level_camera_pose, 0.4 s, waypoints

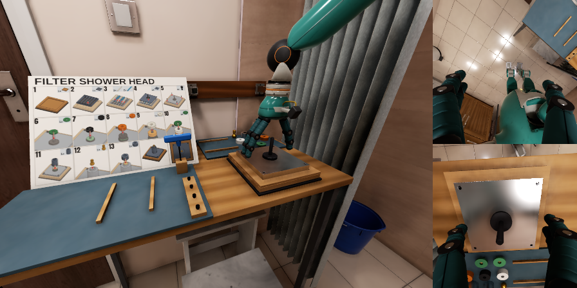R 154 180 414, -1 100 0, -95 -2 -32, 126, tips 0 -75 146, 12 74 147, -12 74 147. L -298 -138 -91, 0 100 0, 62 0 78, 126, tips 0 75 145, 12 -74 147, -12 -74 147. Base. Head -52 22. Camera 251, 0 37 93, 100 0 0
R538545354499600500405498468126t500500500i500500500m500500500 L426465227500600500562500578126t500500500i500500500m500500500 B500500500 E500500

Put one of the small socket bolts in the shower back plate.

R536530353499600500405499468121t500508500i500492500m500492500
